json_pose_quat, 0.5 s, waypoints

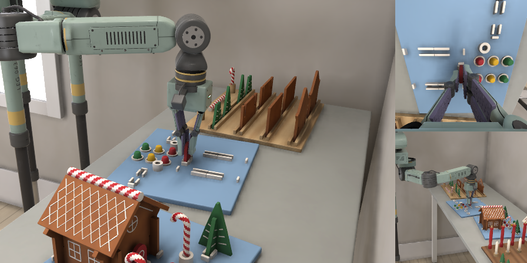R 659 -211 53, -1 0 -100, -99 -10 1, 7. Base. Camera 1005 -1017 474, -34 85 -40, 92 39 3
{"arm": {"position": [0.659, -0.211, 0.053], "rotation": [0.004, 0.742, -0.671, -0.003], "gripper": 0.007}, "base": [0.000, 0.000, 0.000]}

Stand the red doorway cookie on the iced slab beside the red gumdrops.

{"arm": {"gripper": 0.015}}
